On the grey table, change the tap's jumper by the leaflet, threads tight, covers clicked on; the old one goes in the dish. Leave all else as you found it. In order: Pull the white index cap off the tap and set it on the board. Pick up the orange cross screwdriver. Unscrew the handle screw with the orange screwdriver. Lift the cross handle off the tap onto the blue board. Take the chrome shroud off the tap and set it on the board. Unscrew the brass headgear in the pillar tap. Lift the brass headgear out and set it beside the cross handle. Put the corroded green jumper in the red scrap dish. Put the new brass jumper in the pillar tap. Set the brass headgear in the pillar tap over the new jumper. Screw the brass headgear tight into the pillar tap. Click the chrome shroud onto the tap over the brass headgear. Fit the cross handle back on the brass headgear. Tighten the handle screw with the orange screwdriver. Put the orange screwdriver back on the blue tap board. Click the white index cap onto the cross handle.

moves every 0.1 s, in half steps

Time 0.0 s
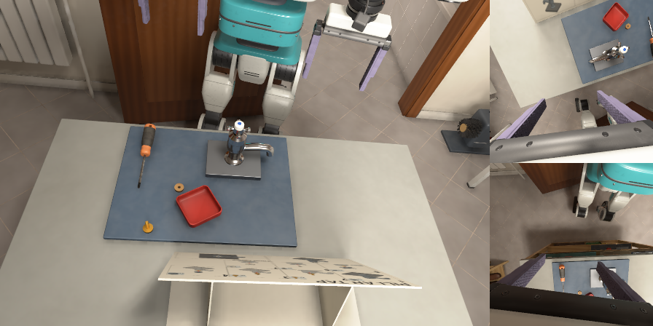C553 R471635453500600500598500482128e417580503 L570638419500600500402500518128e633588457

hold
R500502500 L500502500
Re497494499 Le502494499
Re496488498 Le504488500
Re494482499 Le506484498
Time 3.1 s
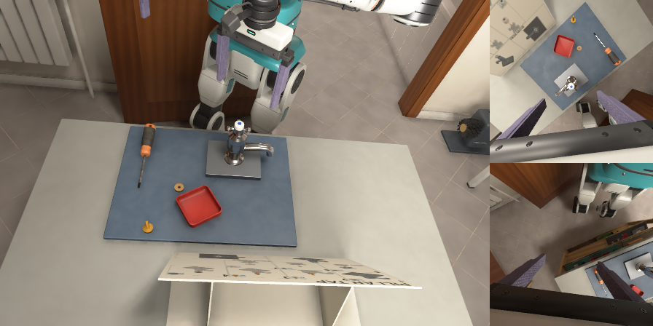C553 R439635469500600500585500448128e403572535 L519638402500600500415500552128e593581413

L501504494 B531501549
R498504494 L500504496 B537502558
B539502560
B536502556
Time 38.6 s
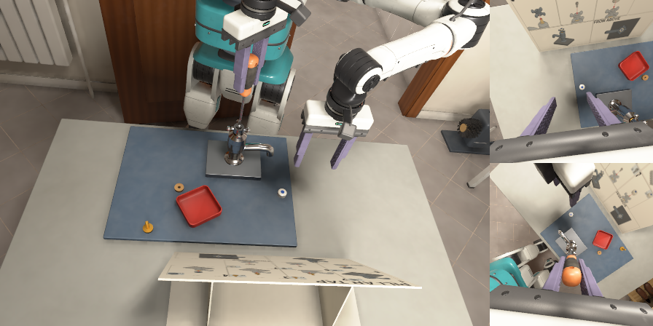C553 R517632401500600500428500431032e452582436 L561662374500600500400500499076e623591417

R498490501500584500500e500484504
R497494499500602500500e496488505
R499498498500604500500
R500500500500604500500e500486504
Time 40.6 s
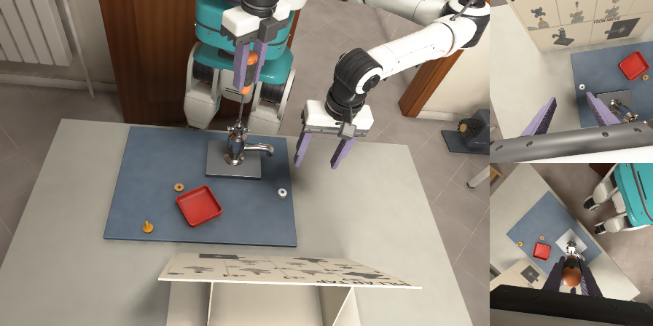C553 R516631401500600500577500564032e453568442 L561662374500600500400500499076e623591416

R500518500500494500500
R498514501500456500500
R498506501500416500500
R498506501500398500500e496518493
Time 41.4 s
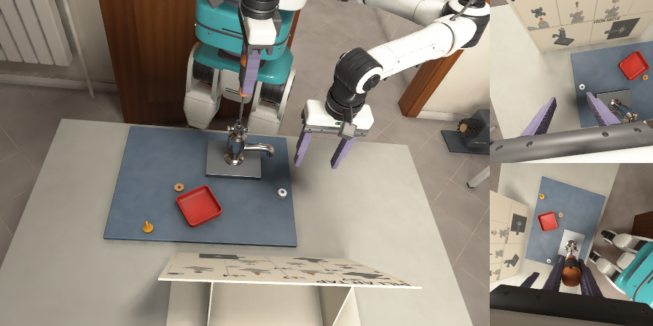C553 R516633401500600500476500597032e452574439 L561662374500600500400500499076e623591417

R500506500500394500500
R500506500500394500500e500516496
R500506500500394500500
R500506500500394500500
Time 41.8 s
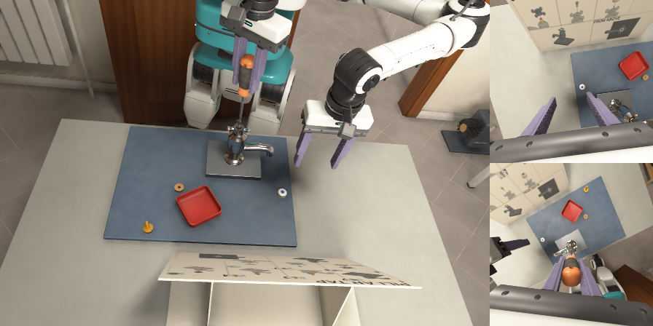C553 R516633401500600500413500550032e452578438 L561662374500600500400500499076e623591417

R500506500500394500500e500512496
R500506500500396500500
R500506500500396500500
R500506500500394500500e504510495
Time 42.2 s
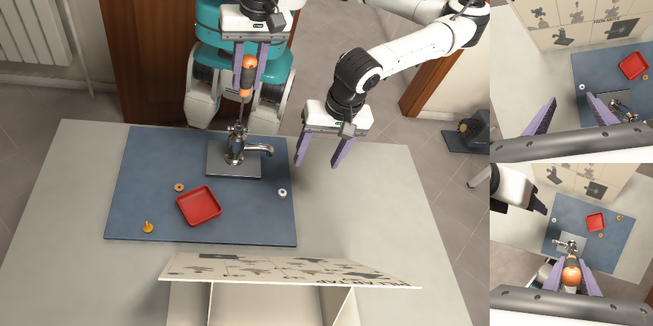C553 R516633401500600500404500474032e452581437 L561662374500600500400500499076e623591417

R500506500500400500500
R501506502500438500500
hold
hold
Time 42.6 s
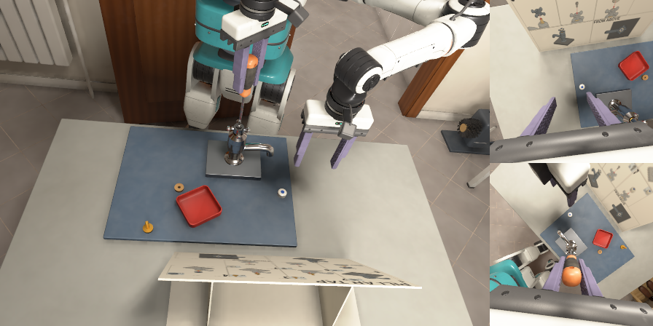C553 R516633401500600500426500433032e452582436 L561662374500600500400500499076e623591416

hold
R500494500
R498482501
R488468500
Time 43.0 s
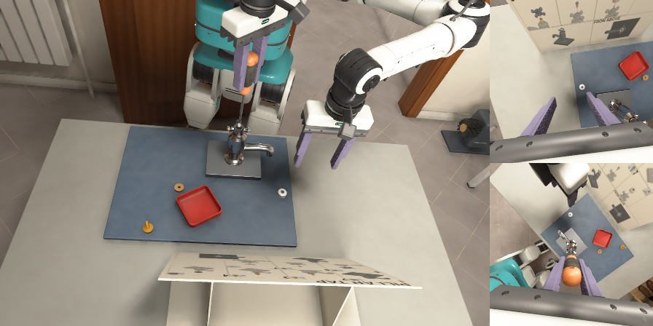C553 R516630401500600500426501432032e452581437 L561662374500600500400500499076e623591416

R472466501498504501500 L498498501
R443480503500512500500 L487498509
R418496505500518500500e426500514 L470498517
R399504505500520500500e411504521 L447496532
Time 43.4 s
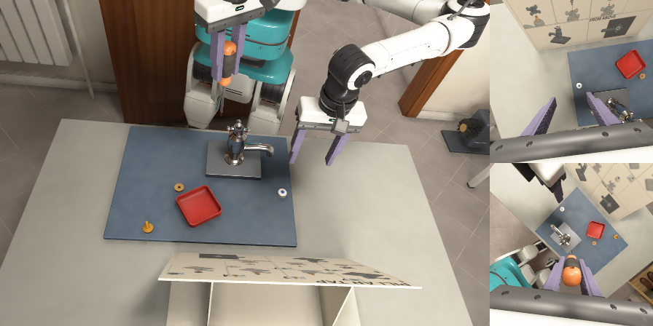C553 R502627402500600499420500440032e442579439 L556662377500600500400500499076e621590416

R393506507503520501500e410508527 L425492546
R391506508503522501500e414498536 L410492556500498500500
R390506506501522502500e418488546 L402492558
R390504506501522502500e423496547 L400492559
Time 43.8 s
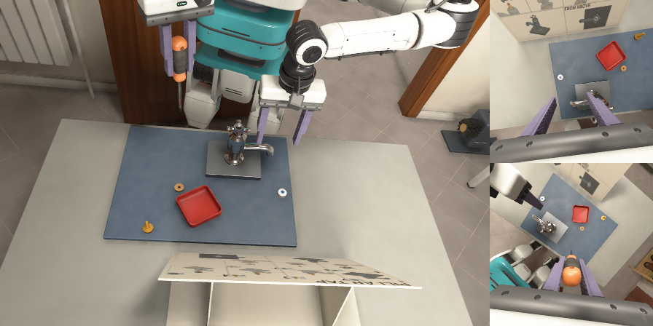C553 R477628403500600500411500454032e422579447 L536660389501600500400501498076e610587409

R392504505500520500500e428508546 L403492560
R392506505500520500500e433514548 L410498556
R393506507501522502500e442512547 L423508547501498502500
R402504506501520502500e451510546 L453528530
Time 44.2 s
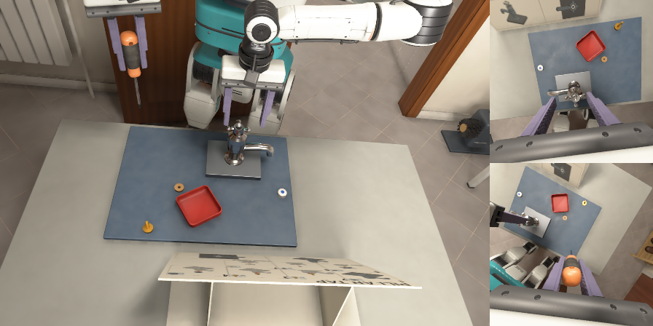C553 R453629405501600500405501470032e407582458 L518661401501600500400501497076e593584404

R417502504501516502500 L481542512
R442502502501512502500 L497540502
R463502502499508503500 L500528500500502500460
R482500502498504501500 L500514500498502501460
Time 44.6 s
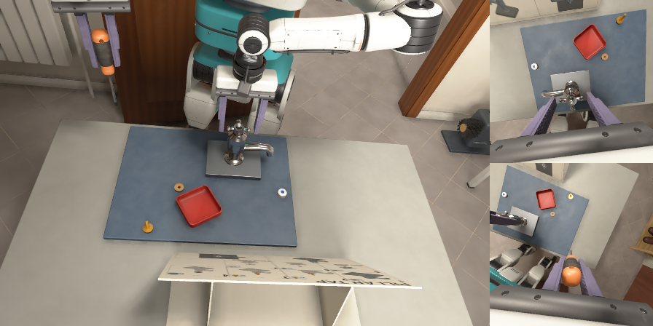C553 R442630406500600500403500477032e401584464 L517669401501600500400501498076e590588402

L500504500499500503460
L502500499
L502500499500500500460
L500500500499500498490
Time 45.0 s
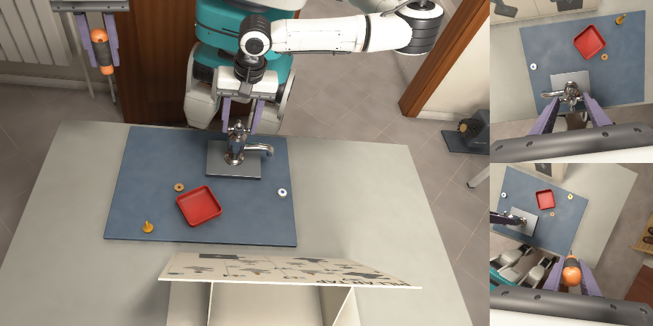C553 R442630406500600500403500477032e400584465 L517669401500600500400500498059e591588403

L500500500500500500490
L500500500500500500490
hold
hold
hold
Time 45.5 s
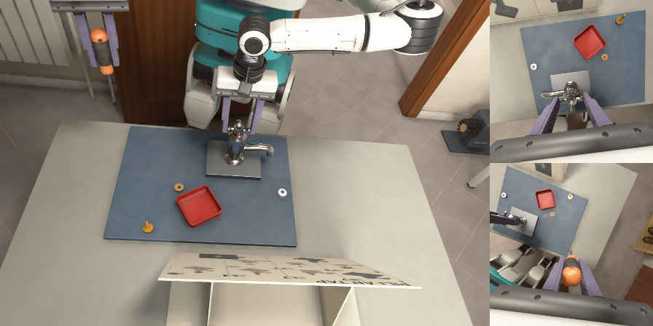C553 R442630406500600500403500477032e400584465 L517669401500600500400500498059e591588402

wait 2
L500496500
L500492500
L500490500
L500490500
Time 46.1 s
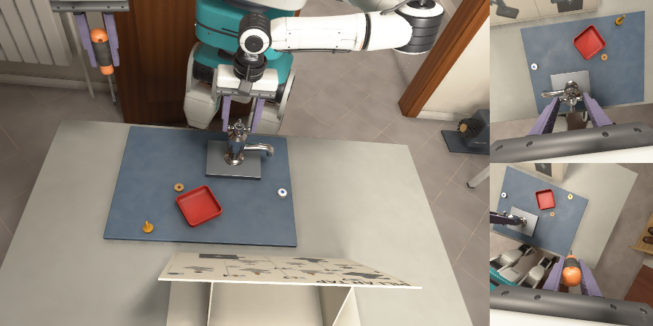C553 R442630406500600500403500477032e400584465 L517667401500600500400500498059e591588403

L500484500
L499474498e500480504
L503462493
L510456482
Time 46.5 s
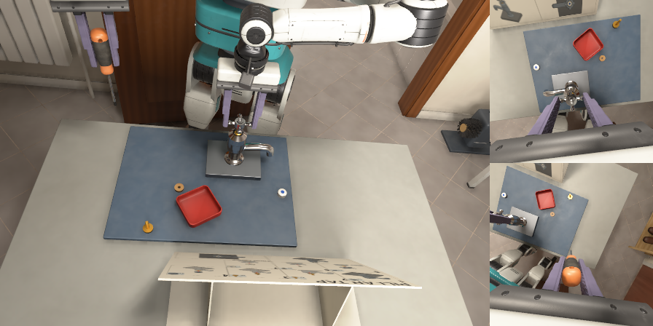C553 R442630406500600500403500477032e400584465 L517662401500600499400500498059e591584404

L524474452502500499500
L537502424
R499500498 L542524409500502500500
L543538408
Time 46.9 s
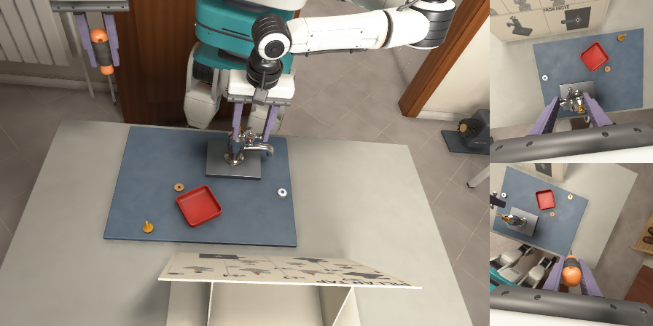C553 R442630406500600500403500477032e400584465 L524661386500600501400500499059e596586404

L536562427
L524588449
L512604474e496542493
L502608492e491542494
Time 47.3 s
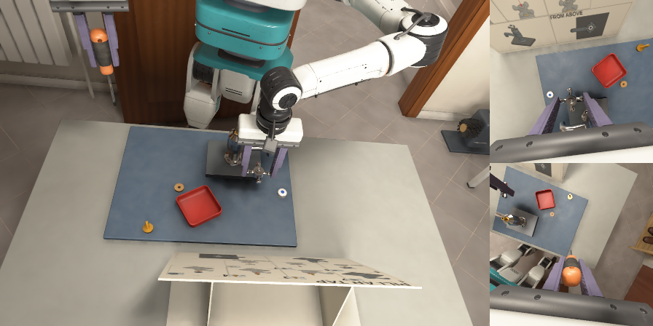C553 R442630405500600500403500477032e400584465 L529679374500600501400500499059e597595403

L499598498e490540495
L500582500
L498556501
L499536503
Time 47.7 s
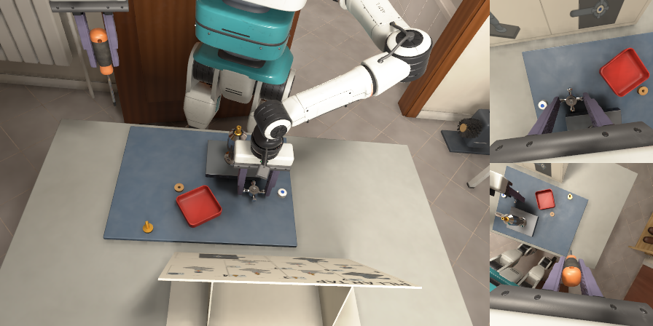C553 R442630405500600500403500478032e400584465 L529697374500600500400500499059e594604402

L501522502
L500516500500500500517
L500510500
L500504500
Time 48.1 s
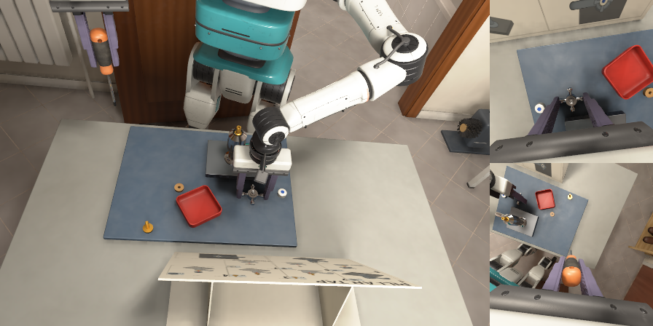C553 R442630406500600500403500477032e400584465 L529701374500600500400500499059e593606402

hold
hold
hold
hold
hold
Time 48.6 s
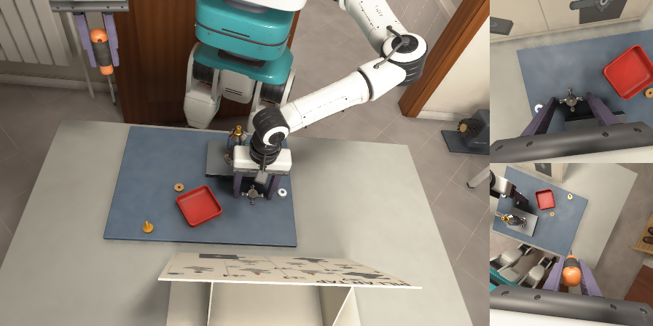C553 R442630406500600500403500477032e400584465 L529701374500600500400500499076e593606402

L500486500
L500468500
L500440500
L500416500
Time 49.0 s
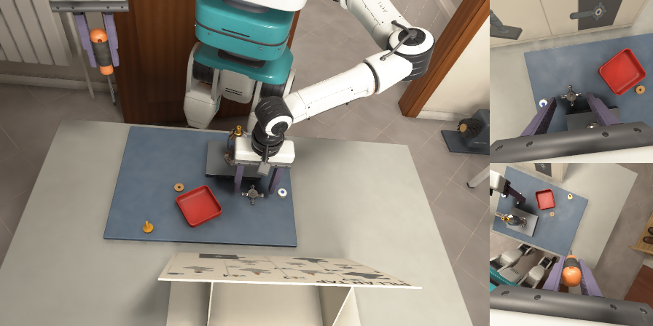C553 R442630406500600500403500477032e400584465 L529691374500600500400500499076e595602402

L500398500
L498390504500500500488
L493392514
L484404531e500450507
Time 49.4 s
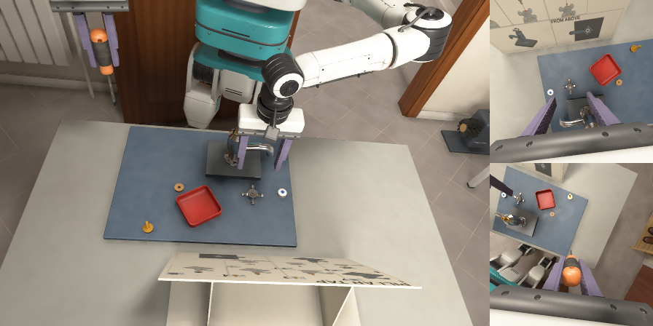C553 R442630406500600500403500477032e400584465 L528667376500600499400500499075e598592404

L471436562e491460504
L457470589e481472500
L456494597
L457506589
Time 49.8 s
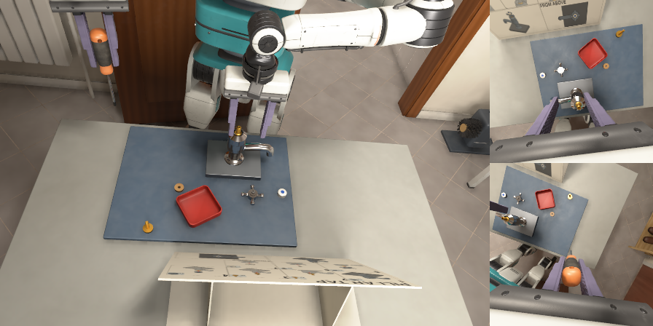C553 R441630406500600500403500478032e400584465 L520661395500600499400500499064e595585404

L471530562
L484550531
L496556512
L499552503
